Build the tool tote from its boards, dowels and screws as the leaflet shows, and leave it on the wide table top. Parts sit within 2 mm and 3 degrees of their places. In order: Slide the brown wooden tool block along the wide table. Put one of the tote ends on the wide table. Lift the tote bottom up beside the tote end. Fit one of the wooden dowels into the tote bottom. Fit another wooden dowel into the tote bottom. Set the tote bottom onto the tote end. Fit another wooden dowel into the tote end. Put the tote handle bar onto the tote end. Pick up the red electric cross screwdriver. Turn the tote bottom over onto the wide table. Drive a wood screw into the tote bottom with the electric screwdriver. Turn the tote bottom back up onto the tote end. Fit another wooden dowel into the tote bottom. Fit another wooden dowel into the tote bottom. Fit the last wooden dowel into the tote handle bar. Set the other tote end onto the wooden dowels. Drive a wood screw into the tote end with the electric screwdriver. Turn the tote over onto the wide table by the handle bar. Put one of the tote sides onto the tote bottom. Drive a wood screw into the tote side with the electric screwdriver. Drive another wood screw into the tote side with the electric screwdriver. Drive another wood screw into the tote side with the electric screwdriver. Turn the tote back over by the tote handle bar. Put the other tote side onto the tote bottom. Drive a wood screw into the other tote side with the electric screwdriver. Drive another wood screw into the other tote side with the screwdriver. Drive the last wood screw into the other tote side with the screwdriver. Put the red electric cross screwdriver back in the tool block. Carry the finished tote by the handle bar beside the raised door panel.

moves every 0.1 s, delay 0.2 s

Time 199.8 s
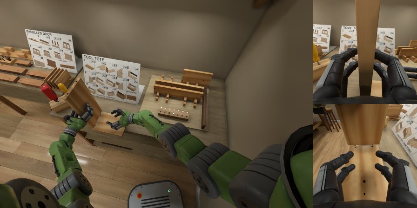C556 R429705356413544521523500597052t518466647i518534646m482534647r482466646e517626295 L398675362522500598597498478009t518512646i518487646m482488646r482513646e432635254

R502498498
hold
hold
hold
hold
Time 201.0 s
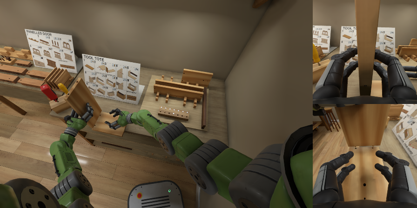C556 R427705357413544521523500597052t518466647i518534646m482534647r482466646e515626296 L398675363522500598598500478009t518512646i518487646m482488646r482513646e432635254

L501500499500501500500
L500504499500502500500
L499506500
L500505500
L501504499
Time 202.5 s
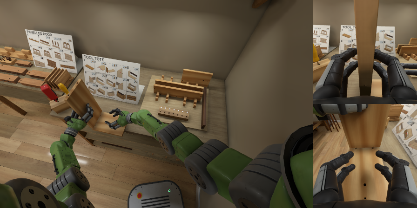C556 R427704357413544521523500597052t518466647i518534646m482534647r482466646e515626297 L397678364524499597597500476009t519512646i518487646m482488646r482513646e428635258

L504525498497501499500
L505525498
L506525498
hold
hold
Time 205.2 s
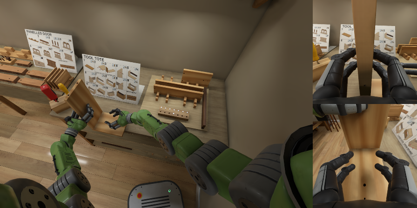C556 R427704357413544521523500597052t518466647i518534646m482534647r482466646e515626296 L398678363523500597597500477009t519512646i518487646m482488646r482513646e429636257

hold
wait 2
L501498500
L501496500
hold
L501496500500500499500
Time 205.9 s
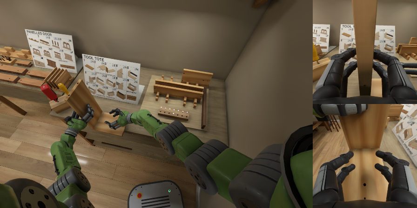C556 R427704357413544521523500597052t518466647i518534646m482534647r482466646e515626296 L398678363523500597597500477009t519512646i518487646m482488646r482513646e429636257

L501496499
L501496498
hold
hold
hold
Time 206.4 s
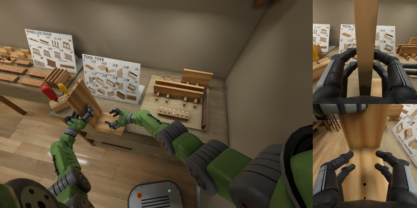C556 R427704357413544521523500597052t518466647i518534646m482534647r482466646e515626295 L398678363524500597597499476009t519512646i518487646m482488646r482513646e430636256

hold
L501500499500501499500
L501501499
L501500499500501499500
hold
hold
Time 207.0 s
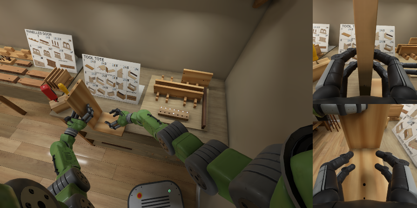C556 R427704357413544521523500597052t518466647i518534646m482534647r482466646e515626295 L398678363524500597597499476009t519512646i518487646m482488646r482513646e429636257

L502499499499500498500
hold
L502499499500500499500
hold
hold
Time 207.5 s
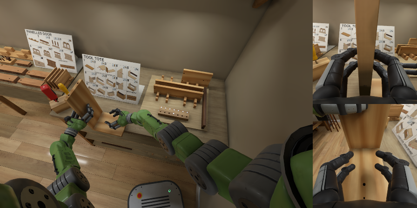C556 R427704357413544521523500597052t518466647i518534646m482534647r482466646e515626296 L398678363525500597597498475009t519512646i518487646m482488646r482512646e429636257

L501497499
L501495499
hold
hold
L501496499
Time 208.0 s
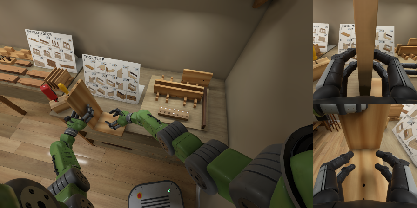C556 R427704357413544521523500597052t518466647i518534646m482534647r482466646e515626295 L398678363525500597597498475009t519512646i518487646m482488646r482513646e429636257

hold
hold
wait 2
L502500499
L502501499499501499500e495495505
L502501499e495495505
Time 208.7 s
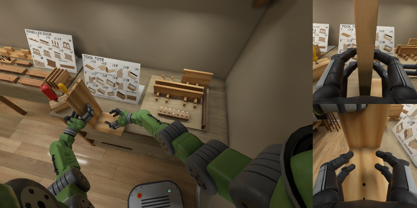C556 R427704357413544521523500597052t518466647i518534646m482534647r482466646e515626295 L398677363525500597597498475009t519512646i518487646m482488646r482513646e429635257

Le497498503
hold
hold
Li499547463m499547462r499454464
hold
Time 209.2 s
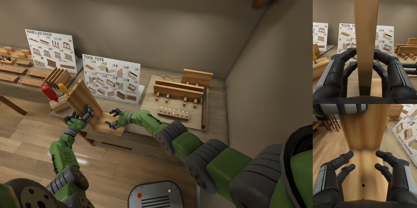C556 R427704357413544521523500597052t518466647i518534646m482534647r482466646e515626296 L398678363526500597597498474009t519512646i518487646m482488646r482513646e428635258

hold
L501497499
L501495499
hold
L501495500
Li499547463m499547462r499454464
Li499547463m499547462r499454464
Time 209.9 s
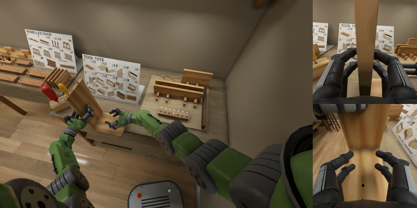C556 R427705357413544521523500597052t518466647i518534646m482534647r482466646e515626296 L398678363526501597597497474009t519512646i518487646m482488646r482513646e428635257

Li499547463m499547462r499454464
Li499547463m499547462r499454464
Li499547463m499547462r499454464
Li499547463m499547462r499454464
Li499547463m499547462r499454464
L502500497501499499500i499547463m499547462r499454464
L502501496i499547463m499547462r499454464
L502501497i499547463m499547462r499454464
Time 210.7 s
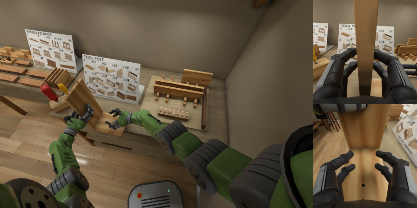C556 R427705357413544521523500597052t518466647i518534646m482534647r482466646e515626296 L398678363526500597597497475009t519512646i518487646m482488646r482513646e428635257

Li499547463m499547462r499454464
Li499547463m499547462r499454464
Li499547463m499547462r499454464
Li499547463m499547462r499454464
Li499547463m499547462r499454464
Li499547463m499547462r499454464
Li499547463m499547462r499454464
L502498499i499547463m499547462r498454464
L502496499i498547463m499547462r498454464
L501495499t501465476i498547463m499547462r498454464
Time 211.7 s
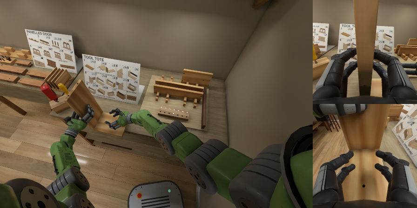C556 R427705357413544521523500597052t518466647i518534646m482534647r482466646e515626296 L398678363525499597597497475009t519512646i518487646m482488646r482513646e428635257

Li498547464m498547462r498454465
Li498547463m498547462r498454464
Li498547463m498547462r498454464
Li498547463m498547462r498454464
Li498547463m498547462r498454464
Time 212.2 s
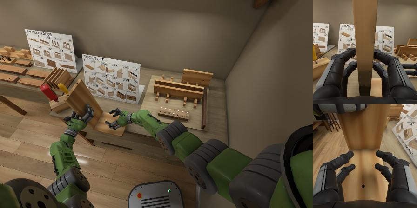C556 R427705357413544521523500597052t518466647i518534646m482534647r482466646e515626296 L398678362525500597597497475009t520512646i518487646m482488646r482513646e429635257

L501497499i498547463m498547462r498454464
Li498547463m499547462r498454464
Li498547463m499547462r498454464
L502498499500500499500i498547463m499547462r498454464
Li498547463m499547462r498454464
L502498500499499499500i498547463m499547462r498454464
L503498501498498499500i498547463m499547462r498454464
L503499501i498547463m499547462r498454464
L502500500i499547463m499547462r498454464
L501499499500499500500i499547463m499547462r498454464
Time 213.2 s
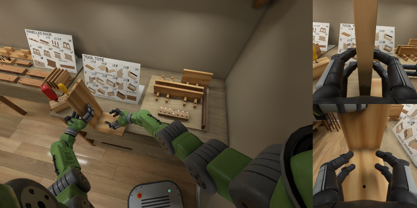C556 R427705357413544521523500597052t518466647i518534646m482534647r482466646e515626296 L399678363523501597597496477009t520512646i518487646m482488646r482513646e430635256

L501499499t500465476i499547463m499547462r498454464
Li499547464m499547462r499454465
Li499547464m499547462r499454465
Li499547464m499547462r499454465
Li499547464m499547462r499454465
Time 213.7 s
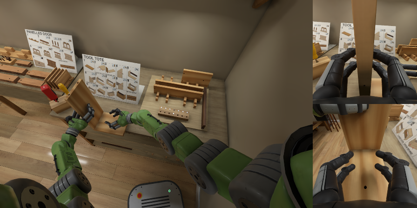C556 R427704357413544521523500597052t518466647i518534646m482534647r482466646e515626296 L398678363522501597597497478009t520512646i518487646m482488646r482513646e430635256

Li499547464m499547462r499454465
Li499547464m499547462r499454465
Li499547464m499547462r499454465
L501496499i499547464m499547462r499454465
L501494499i499547464m499547462r499454465
L501494500i499547464m499547462r499454465
Li499547464m499547462r499454465
Li499547464m499547462r499454465
Li499547464m499547462r499454465
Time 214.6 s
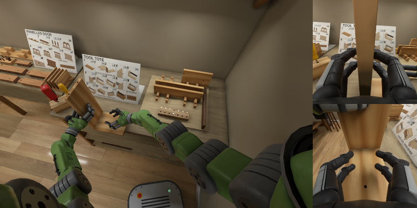C556 R427705357413544521523500597052t518466647i518534646m482534647r482466646e515626296 L399678363522502597597497478009t520512646i518487646m482488646r482513646e431635255

Li499547464m499547462r499454465
Li499547464m499547462r499454465
Li499547464m499547462r499454465
Li499547464m499547462r499454465
Li499547464m499547462r499454465
L503500497501500501500i499547464m499547462r499454465
L505503496502500502500i499547464m499547462r499454465
L505508496i499547464m499547462r499454465
L503511498i499547464m499547462r499454465
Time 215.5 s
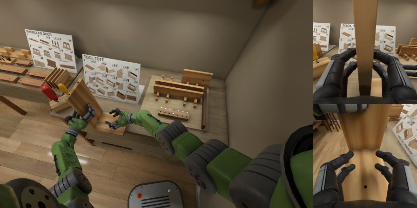C556 R427705357413544521523500597052t518466647i518534646m482534647r482466646e515626296 L399678363522501597597498478009t520512646i518487646m482488646r482513646e431635255

L502517499i499547464m499547462r499454465
L503521499i499547464m499547462r499454465
L503520499t498465477i500547463m500546463r500453464
hold
hold
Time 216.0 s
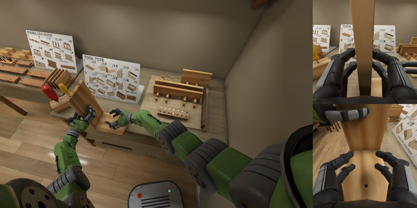C556 R427704358413544521523500597052t518466647i518534646m482534647r482466646e514626298 L398680365522498597598501478009t520511646i518487646m482488645r482513646e427636260

hold
R513502504498503498500t500506500i500495500m500494500r500505500e515512486 L505518499497500500500t499481491i500528486m500527486r500472486
R529501505496506497500t500511500i500489500m500489500r500511500 L507517499496500500500t501500500i500501500m500501500r500499500
R538500505495509496500t500512500i500488500m500488500r500512500 L508517499495501500500t500501500i500499500m500499500r500500501
R544499506495510496500t500512500i500488500m500488500r500512500 Lt500501500i500499500m500499500r500501500
R550498506494511496500t500502500i500495500m500496500r500505500 L502503501499500500500t499500499i500498499m500500499r500501499
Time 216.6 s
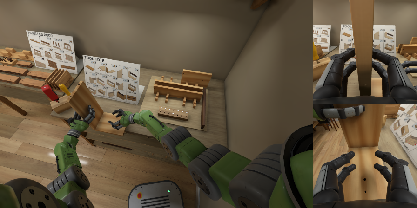C556 R433705358415547523527502596043t518471647i518530647m482529647r482470647e520630293 L398682364522499598598501478010t520512646i518486646m482488646r482514646e427636260

R553497504494512495500t500511496i500484495m500484494r500516495 L502500499t500501499i500498500m500499499r500502499
R554496503494512495500t500503500i500498500m500497500r500502500 L501498494t499508499i500492500m500491499r500508499
R553497503494512495500t500503499i500496499m500495499r500504499 L497497480t499514500i500488501m500485500r500513500
R553498504494512495500t500514494i500480491m500479491r500520491 L494498467m500487501r500511501
R553499505494512495500t500500501i500500501m500501501r500500501 L493499461t500506501m500493501r500506501
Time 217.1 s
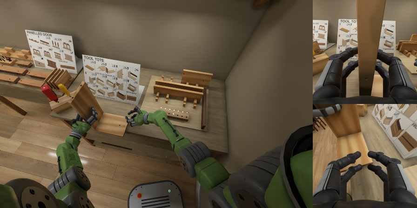C556 R460705360425557534547509588011t518486645i518513644m482513644r482487644e534631277 L400686362523502597597499477018t519517646i518483646m482484646r482518646e429637258

R554499505494512495500t500508498i500489496m500489496r500511496 L493499459i500497500
R553499505493512494500t500493504i500510505m500509504r500492504 L500499458t500499500
R553499506493512494500 L509498457
R554499506494512494500 L517498455
R549499504494511495500 L521499457
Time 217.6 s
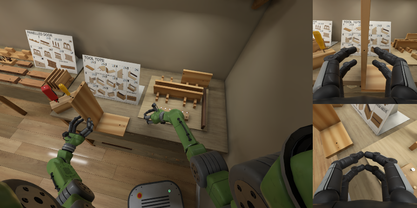C556 R488704363439568542566513574000t518491644i518506643m482507644r482493643e542627270 L397685343522502597597499478040t519528647i518472647m482472646r482528647e435638247

R529499502496507497500 L515499474
R510500501 L506499491
hold
hold
hold
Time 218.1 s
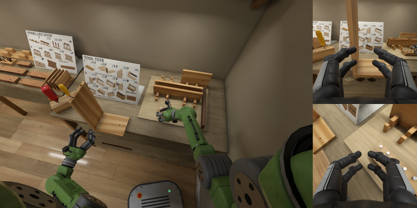C556 R507704365450575544577514563014t518485647i518515647m482514646r482485646e544624269 L403685327522502597597500478040t519528646i518472647m482472646r482528647e445638240

hold
R500500499
L501500498
L500500499
hold
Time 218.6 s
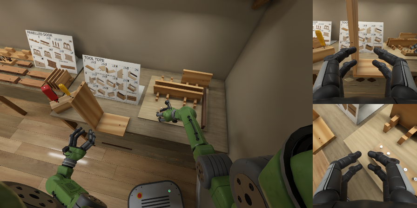C556 R507704365450575544577514563014t518485647i518515647m482514646r482485646e545624269 L403685327523502597597499477040t519528646i518472647m482472646r482528647e446638239

hold
hold
R500499499 B500504500
B501514500
B502528499
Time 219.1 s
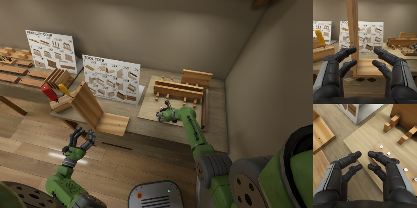C556 R507704365450575544577514563014t518485647i518515647m482514646r482485646e545624269 L403685327523502597597499477040t519528646i518472647m482472646r482528647e445638239

B503541499
B503550499
B503553500
B504552500
B504546499
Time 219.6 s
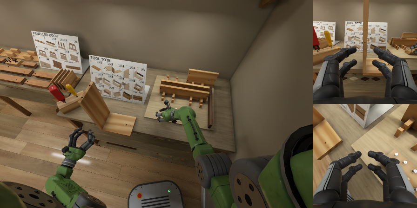C556 R505704365450575544576514563014t518485647i518515647m482514646r482485646e542624269 L402685327523502597597500477040t519528646i518472647m482472646r482528647e443638239

B502537499
B501524499
B501510500
hold
hold
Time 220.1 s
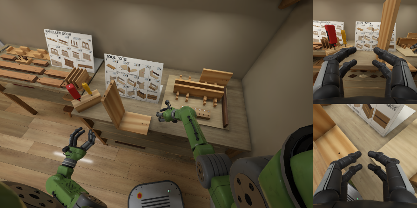C556 R508704365451575544577514563014t518485647i518515647m482514646r482485646e547624269 L405686327523502597597499477040t519528646i518472647m482472646r482528647e448638239

hold
hold
hold
hold
hold
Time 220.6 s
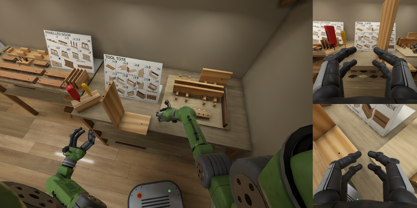C556 R506704365450575544577514563014t518485647i518515647m482514646r482485646e543624269 L403685327523502597597500477040t519528646i518472647m482472646r482528647e444638239

hold
hold
R523499501497505498500e503503497 Le505507498
R545498503495510496500e506499497 Le505508498
R555497504494512495500
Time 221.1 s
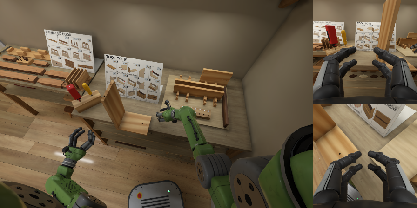C556 R507704365450575544577514563014t518485647i518515647m482514646r482485646e545624269 L403685327523502597597499477040t519528646i518472647m482472646r482528647e445638239

R555496505494512494500
R554499504493512494500
R554498504493512494500
R555498504493512494500
R555498504493512494500
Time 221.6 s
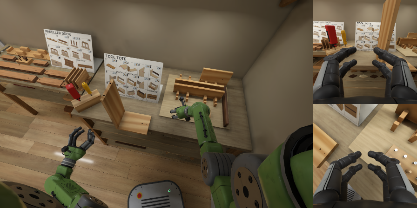C556 R533702368465583544588513545014t518485647i518515647m482514646r482485646e548620269 L403684327523502597597499477040t519528646i518472647m482472646r482528647e446639239

R555497505493513494500
R554497504494513493500
R551498503494511494500e511499514
R546498503494510495500e511502514 Le499498501
R540498503495509495500
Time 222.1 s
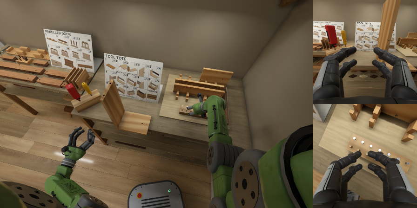C556 R562701370483590539597508523014t518485647i518515647m482514646r482485646e553617276 L403684327523502597597499477040t519528646i518472647m482472646r482528647e446639239

R534498503496508495500
R528499501496507496500
R523497501497505497500e507500509
R517498501498504498500e505504506 Le501501499
R512499500499503498500e503504504
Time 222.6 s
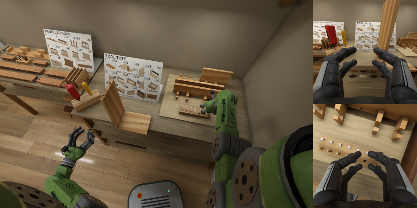C556 R582701372495594533600502508014t518485647i518515647m482514646r482485646e559616283 L403683327523502597597500477040t519528646i518472647m482472646r482528647e446638239

R507499500e502502502 Le500499500
hold
R500498500500500500500
hold
R500499499
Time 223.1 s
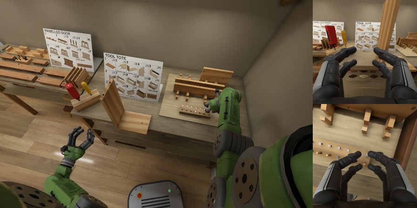C556 R588699372499595531600500503014t518485647i518515647m482514646r482485646e560617285 L403682327523502597597500477040t519528646i518472647m482472646r482528647e446637239

hold
R500501498
R498506498
R497512498
R498514499
R499513499
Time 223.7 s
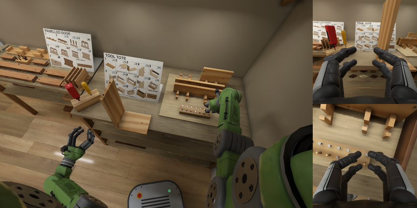C556 R588700372499595531600500503014t518485647i518515647m482514646r482485646e560617285 L403682327523502597597500477040t519528646i518472647m482472646r482528647e446637239

R500509499
R500505499
hold
hold
hold
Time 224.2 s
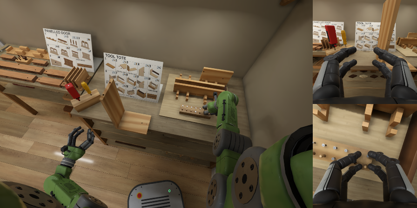C556 R587706372499595531600500503014t518485647i518515647m482514646r482485646e561619286 L403682327523502597597500477040t519528646i518472647m482472646r482528647e446637239

R500500498t500503500i500497500m500498500r500502500
Rt500506500i500495500m500496500r500504500
Ri500495500m500496500r500504500
Rt500506500i500495500m500496500r500504500
Rt500506500i500495500m500496500r500505500
